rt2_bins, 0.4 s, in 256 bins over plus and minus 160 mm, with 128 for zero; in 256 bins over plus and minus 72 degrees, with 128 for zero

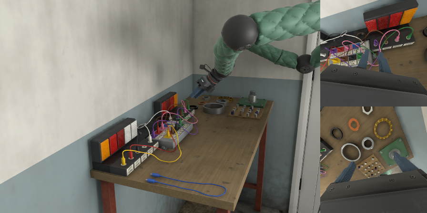R 887 6 256, 0 0 -100, 0 -100 0, 110. L 767 454 174, 64 30 -71, 8 -94 -33, 28. Camera -274 1626 604, 71 -64 -30, -67 -74 -3

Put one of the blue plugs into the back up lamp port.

0 128 128 128 128 128 128 0 78 205 126 157 148 100 191
